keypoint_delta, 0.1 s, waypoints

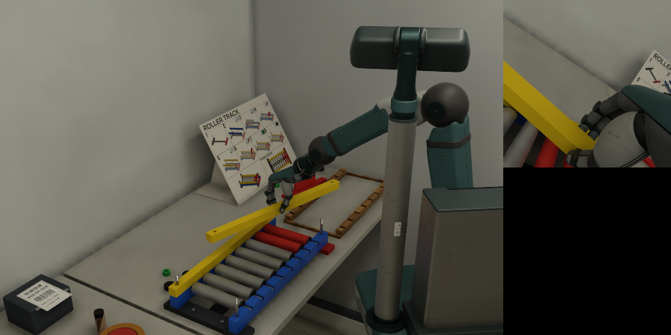R 56 793 1486, -12 99 -2, -69 -7 72, 18, tips 17 31 124, 23 64 125, 6 63 125. Base. Camera 955, -1 41 91, 100 2 0

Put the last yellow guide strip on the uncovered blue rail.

R501501470492499510510501487t503529488i498485495m499485494 B500500499
